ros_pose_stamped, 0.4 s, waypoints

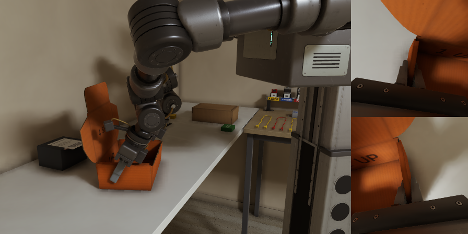R 477 -176 840, 49 -11 -87, -22 -98 0, 9. L 553 32 841, 48 -12 -87, -24 -97 0, 10. Base. Camera 493 782 1191, -14 -96 -23, -99 15 0
right_pose: {position: {x: 0.4770, y: -0.1760, z: 0.8398}, orientation: {x: 0.960, y: -0.106, z: 0.257, w: 0.027}}
right_gripper: {position: 0.0091}
left_pose: {position: {x: 0.5532, y: 0.0322, z: 0.8413}, orientation: {x: 0.959, y: -0.119, z: 0.255, w: 0.031}}
left_gripper: {position: 0.0099}
base: {forward: 0.0000, left: 0.0000, turn_left: 0.000}

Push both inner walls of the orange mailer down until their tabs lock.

right_pose: {position: {x: 0.4773, y: -0.1774, z: 0.8398}, orientation: {x: 0.961, y: -0.103, z: 0.256, w: 0.026}}
right_gripper: {position: 0.0072}
left_pose: {position: {x: 0.5533, y: 0.0332, z: 0.8413}, orientation: {x: 0.960, y: -0.116, z: 0.254, w: 0.033}}
left_gripper: {position: 0.0065}
base: {forward: 0.0005, left: 0.0000, turn_left: -0.001}
